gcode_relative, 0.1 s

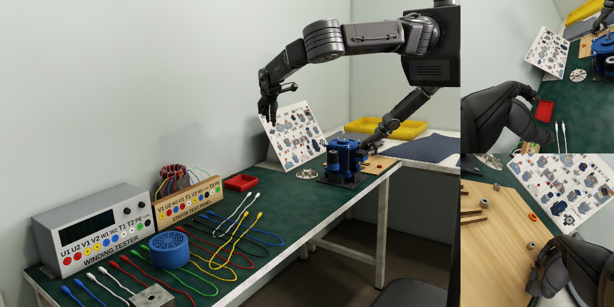R 446 -355 9, 0 0 -100, 97 26 0, 13, tips 14 21 91, 14 58 92, 5 36 63, -8 33 55, -18 33 50. L 507 320 321, 0 0 -100, -76 65 0, 59, tips 13 -4 104, 20 -75 105, 5 -75 105, -9 -34 55, -18 -32 50. Base. Camera -338 1377 627, 68 -67 -29, -72 -69 -8

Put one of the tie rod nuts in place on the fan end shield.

T1 G91 G1 X0.0 Y0.0 Z0.0 A0.0 B0.0 C0.0 S8.6
T1 M100 (thumb) 0.5 2.5 0.0
T1 M100 (index) 0.5 -2.6 0.0
T2 G91 G1 X0.0 Y0.0 Z0.0 A0.0 B0.0 C0.0 S58.4
